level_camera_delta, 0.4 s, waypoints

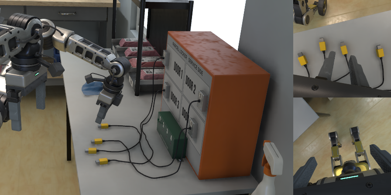R -249 452 883, 0 100 0, -22 0 -97, 110. L -118 668 1313, -29 96 7, 23 0 97, 29. Base. Camera 782, 3 40 91, 100 -7 0

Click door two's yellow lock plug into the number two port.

R500500500 L504550517499441506500 B500500500
